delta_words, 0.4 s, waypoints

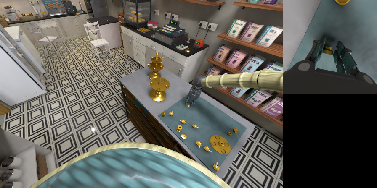R 422 746 571, -5 100 -8, 84 0 -54, 35. Base. Camera 1642, 0 74 67, 100 0 0

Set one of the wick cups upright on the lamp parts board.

R left 4 up 7 near 6 tipaway 22 tipright 14 B500500500
